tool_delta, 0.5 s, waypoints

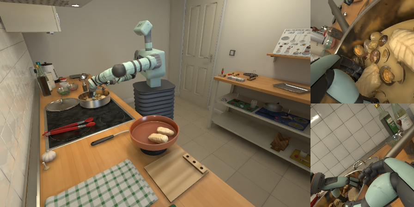R -479 434 1288, 1 10 -99, -100 0 -1, 46, tips 13 10 104, 18 69 105, 3 69 105. L -551 515 1149, -17 98 -12, 57 0 -82, 48, tips 13 -9 105, 18 -70 106, 4 -70 106. Base. Camera 1437, 0 44 90, 100 1 0

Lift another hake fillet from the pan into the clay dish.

R500500500500499500501t500500500i500500500 L500500501500499501471t500486500i500514500m500518500 B500500500
